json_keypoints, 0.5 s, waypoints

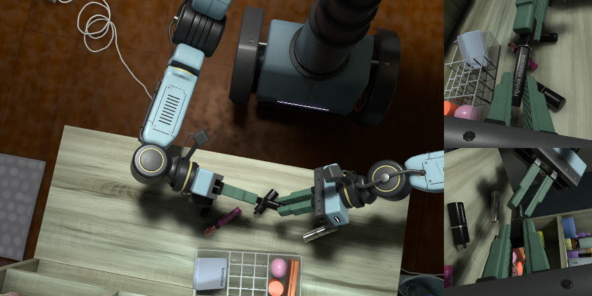R 522 -171 863, 13 97 -22, 8 21 97, 13. L 526 -98 853, 36 -79 -50, -83 -3 -55, 13. Camera 552 -218 1751, -13 -3 -99, -18 98 0
{"right": {"points": [505.9, -287.5, 888.8, 520.3, -174.9, 846.5, 522.9, -168.0, 878.8]}, "left": {"points": [483.1, -2.9, 912.8, 512.2, -98.3, 844.1, 539.5, -97.4, 862.3]}}

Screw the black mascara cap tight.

{"right": {"points": [506.1, -287.2, 889.7, 507.5, -170.8, 856.7, 535.6, -171.5, 870.0]}, "left": {"points": [483.5, -2.4, 912.7, 514.3, -97.9, 845.3, 538.7, -97.0, 861.6]}}
